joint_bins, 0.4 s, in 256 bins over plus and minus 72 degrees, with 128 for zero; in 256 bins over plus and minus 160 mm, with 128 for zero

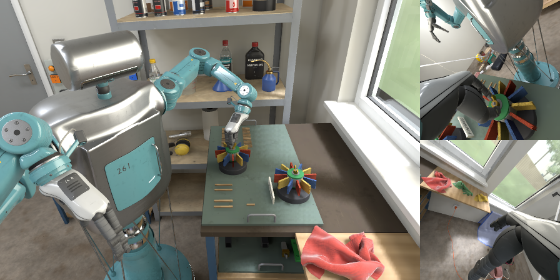R joints 83 59 -30 137 81 -115 62, 390 -267 1138, 0 0 -100, 100 0 0, 96, tips 15 -12 123, 21 106 124, 4 106 125. L joints 71 110 -81 121 -51 66 89, 261 402 928, 0 0 -100, -6 100 0, 8, tips 16 -30 123, 16 -62 124, 6 -43 72. Torso joints 277. Base. Camera 770 -412 1541, -52 68 -52, 81 58 -6

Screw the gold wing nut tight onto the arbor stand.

128 128 128 128 128 128 128 255 128 128 128 128 128 128 128 128 128 126 107 140 121 117 165 96 0 128 126 128 128 130 128 128 128 125 128 128 128 128
